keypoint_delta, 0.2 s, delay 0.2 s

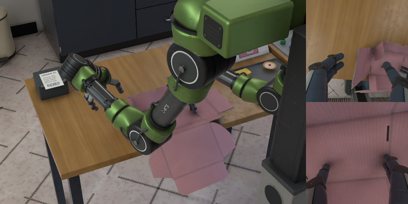R 77 1189 1442, 0 100 0, 91 0 42, 126, tips 0 -75 146, 12 70 148, -12 71 148. L -193 1058 1368, 6 96 26, 84 -19 51, 94, tips 0 71 144, 12 -39 149, -12 -39 149. Base. Camera 2009, -1 62 79, 100 1 0

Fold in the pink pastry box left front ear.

R519431522500500499499500501t500500500i500503499m500502500 L556486511520518482454497462t500503501i500466498m500466498 B500500500
